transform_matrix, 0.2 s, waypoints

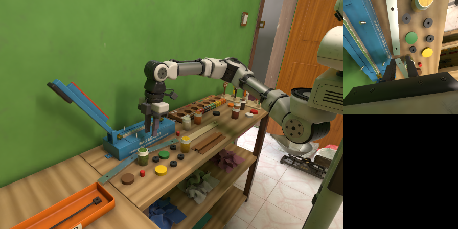R 666 283 104, 1 11 -99, -100 -1 -1, 27. Base. Camera 149 743 495, 61 -67 -42, -73 -68 4
matrix: 0.012 -1.000 0.010 0.666 -0.994 -0.011 0.109 0.283 -0.109 -0.011 -0.994 0.104; gripper: 0.027
base: 0.000 0.000 0.000

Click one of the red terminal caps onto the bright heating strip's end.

matrix: 0.012 -1.000 0.009 0.634 -0.988 -0.011 0.153 0.329 -0.153 -0.011 -0.988 0.103
